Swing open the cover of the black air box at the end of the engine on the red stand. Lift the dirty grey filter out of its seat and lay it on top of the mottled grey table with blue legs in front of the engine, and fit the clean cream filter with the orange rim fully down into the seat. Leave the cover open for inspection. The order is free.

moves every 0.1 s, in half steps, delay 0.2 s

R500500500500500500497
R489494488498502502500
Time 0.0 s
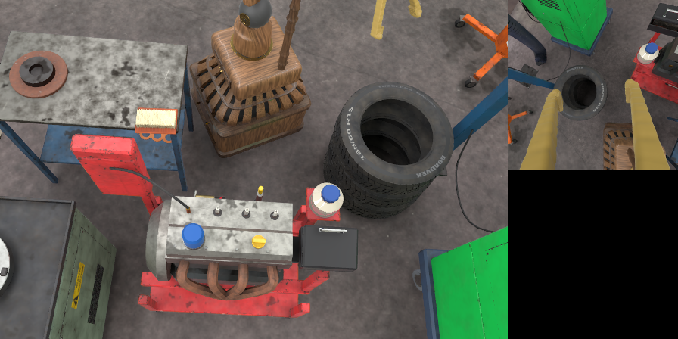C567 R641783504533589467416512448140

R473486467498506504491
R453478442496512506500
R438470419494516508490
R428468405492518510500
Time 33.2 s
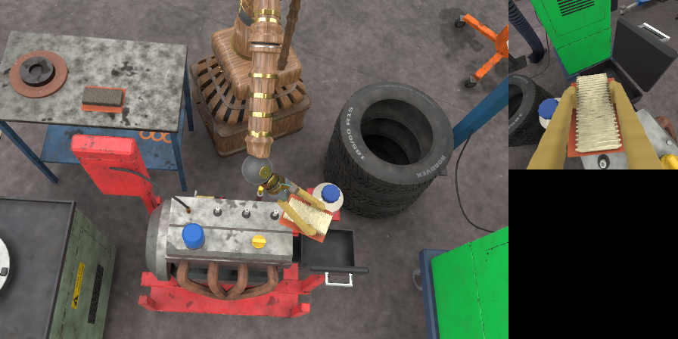C567 R585868358570567474465501406072

R562528451496474490500
R543522466498482492500
R523512481498490494500
hold
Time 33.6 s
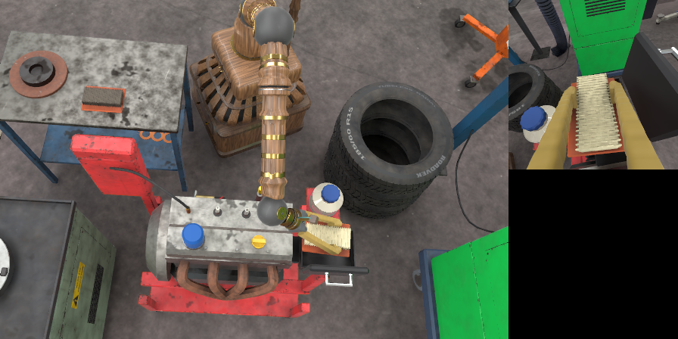C567 R603874345577563494492500400072

R498498498
hold
R500500500500500502500
R500514494
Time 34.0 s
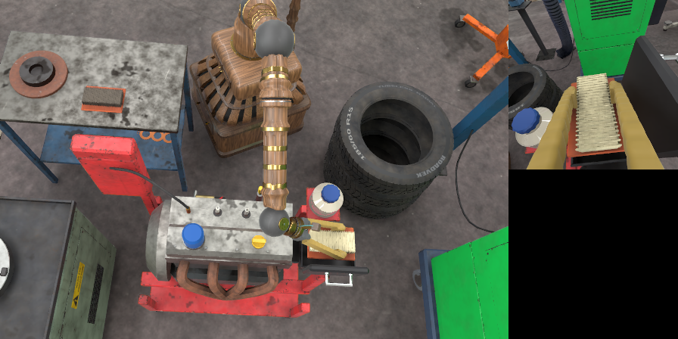C567 R606876343579561496496499400072

R499534488
R499548488
R500550492
R498546496
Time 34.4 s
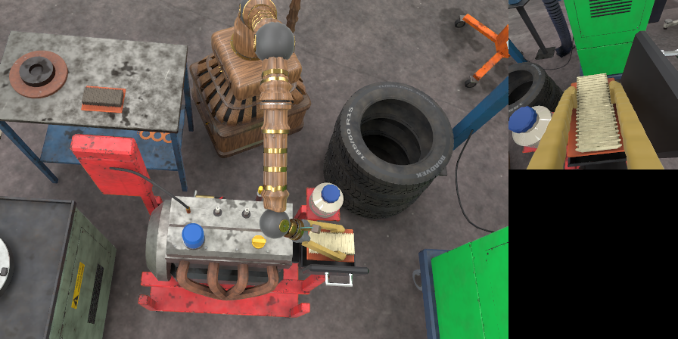C567 R606879341579562497496499400072

R498544500
R500540502
R500536502
R500528500
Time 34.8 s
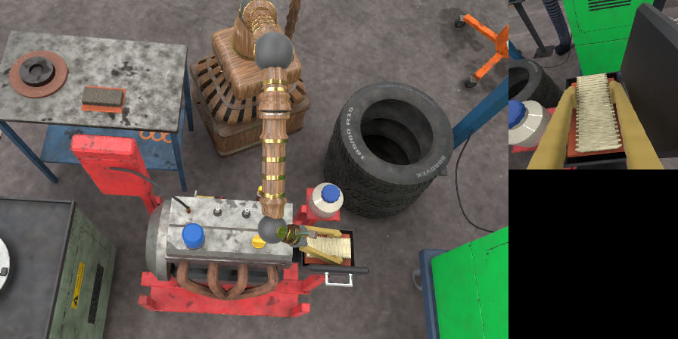C567 R606890340579561497496499400072

R500520500
R500510500
hold
hold
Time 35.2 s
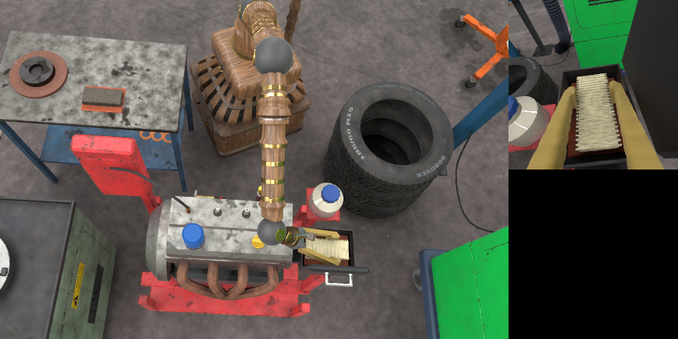C567 R606897340579561497496499400072

R500498500
hold
hold
hold
R500498500500500502510
